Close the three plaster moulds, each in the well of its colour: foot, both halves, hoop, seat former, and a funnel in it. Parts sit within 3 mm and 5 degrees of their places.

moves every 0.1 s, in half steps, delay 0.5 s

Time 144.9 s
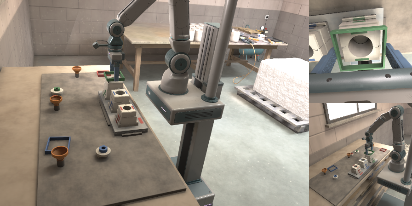C527 R464622548501600500467500594093e526507570

R500522500
R500522500
R502520501
R500516500
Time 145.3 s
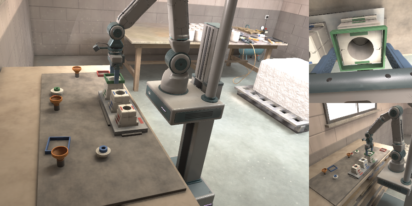C527 R464626548501600501467499594093e523507570

R500510500
R500506500
hold
hold
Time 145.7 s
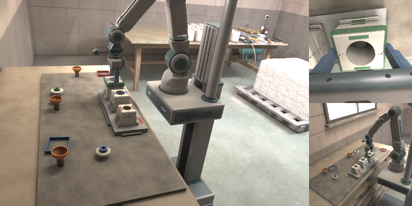C527 R464630548501600501467499594093e520508569

R500504500501500498513
hold
hold
hold
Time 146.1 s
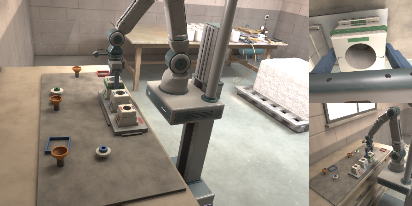C527 R464632548500600500467500594093e519508569

hold
hold
R499488502
R500472500
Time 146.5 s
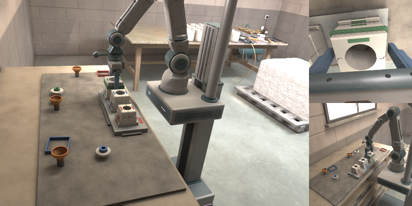C527 R464633548501600501467500594106e518508569

R502448501
R500434503
R495444516500508500500
R487470536500520500490
R477490571500538500500
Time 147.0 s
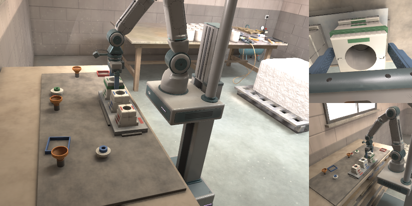C527 R464632548501600501467500594106e518508569

R467498599500556500500
R461500623500568500500
R457500632500574500500
R456500636500574500500
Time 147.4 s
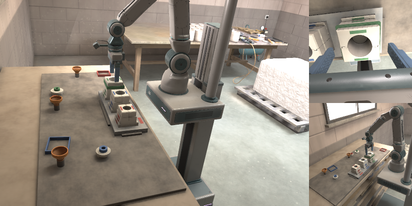C527 R463620550501600501470500595105e528507571

R457502637502576501500
R456514636502576501500
R456528636502576501500
R456556636502574501500
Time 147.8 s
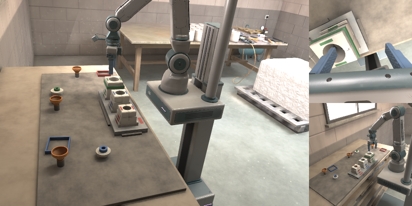C527 R458620567501600500503500600096e526507573

R457580634502572501500
R460594621502568501500e394556556
R466590603502558501500e408558555
R478566569502538501500
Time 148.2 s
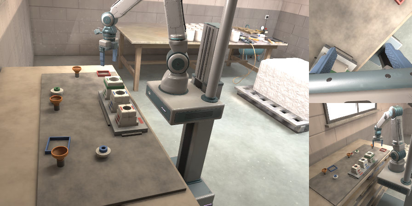C527 R448621597501600499558500581096e512510579

R487538536502520501500
R494514511502508501500
hold
hold
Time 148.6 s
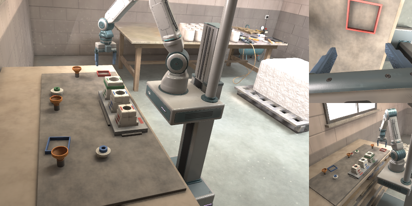C527 R439637623501600500590500544096e492520589

R498500499
hold
R498506499
R498516496
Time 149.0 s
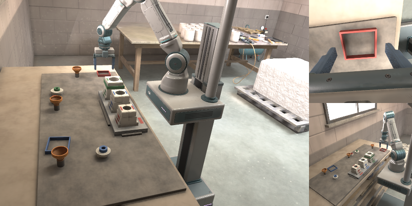C527 R437644630500600500595500531096e487524592

R498528493
R498536496
R500534497
R500522500
R500512500
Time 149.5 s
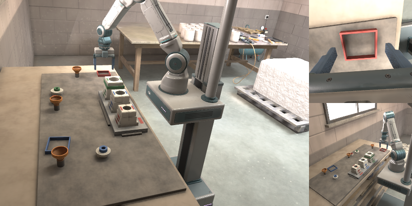C527 R437645630500600500595500531096e486525592

hold
hold
R500498500500502500478
hold
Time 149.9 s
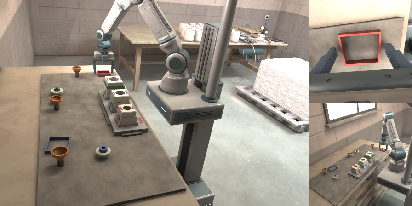C527 R436651629500600500595500531096e483527593

hold
hold
hold
hold
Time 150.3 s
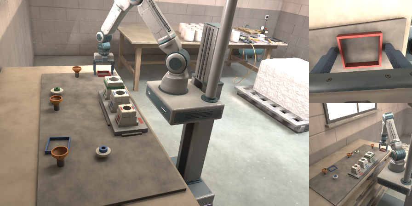C527 R436652629500600500595500531096e482528593

R501490498500498500506
R502474494
R507446478500492500500
R515422456500486500500
R525406423500476500500
R537402396500466500500
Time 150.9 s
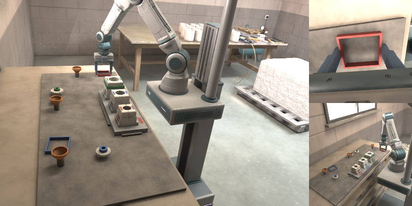C527 R436651629500600500595500530077e483527593

R542406377500460500500
R544412371498458499500
R545438370498458499500
R545464370498458499500
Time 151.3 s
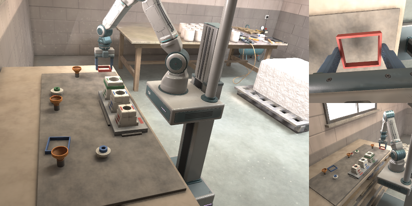C527 R438640623500600500593500537077e489522589

R545486367498458499500
R543494368498458499500
R545500370500458500500
R545500370500458500500
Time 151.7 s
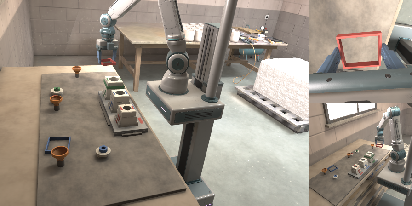C527 R447622599499600500580500561077e510511579

R543500368498458499500
R543500368498458499500
R543500368498458499500
R546500368498458499500
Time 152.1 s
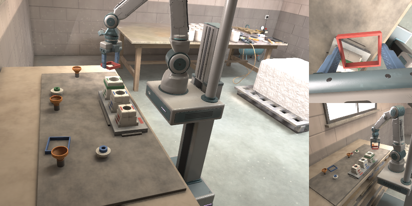C527 R456619574500600500559500581077e525507574

R543500368498458499500
R543500368498458499500
R543500368498458499500
R545500370498456499500
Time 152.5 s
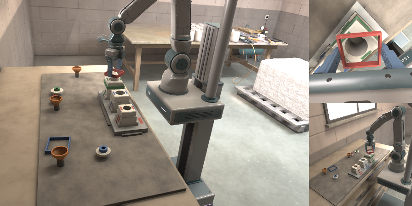C527 R465619548500600501533499595077e530506571

R545502370498458499500
R541506374497460500500
R536522393497466500500
R529538418498474499500
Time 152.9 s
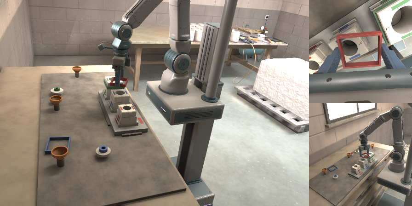C527 R475619519500600501500499600077e527507565

R517540452500484500500
R506532477
R501516496
R500506500
